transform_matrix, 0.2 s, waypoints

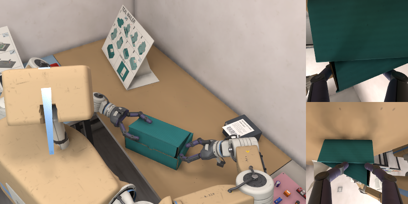R 449 -129 87, -14 78 -61, -98 -18 0, 40, tips 0 -29 146, 0 27 145. L 406 61 103, 19 -97 -17, 98 18 4, 84, tips 0 52 146, 0 -48 147. Base. Camera -194 -481 1019, 56 46 -68, 65 -76 3
right matrix: 0.115 -0.983 -0.141 0.449 -0.598 -0.182 0.780 -0.129 -0.793 -0.005 -0.609 0.087; gripper: 0.040; thumb: 0.000 -0.029 0.146; index: 0.000 0.027 0.145
left matrix: 0.003 0.982 0.188 0.406 0.175 0.185 -0.967 0.061 -0.985 0.036 -0.171 0.103; gripper: 0.084; thumb: 0.000 0.052 0.146; index: 0.000 -0.048 0.147
base: 0.000 0.000 0.000

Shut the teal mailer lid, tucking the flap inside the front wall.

right matrix: 0.111 -0.984 -0.142 0.448 -0.601 -0.181 0.778 -0.129 -0.791 -0.001 -0.612 0.083; gripper: 0.046; thumb: 0.000 -0.032 0.146; index: 0.000 0.032 0.147
left matrix: -0.125 0.977 0.171 0.385 0.202 0.194 -0.960 0.055 -0.971 -0.085 -0.222 0.101; gripper: 0.080; thumb: 0.000 0.048 0.146; index: 0.000 -0.049 0.147
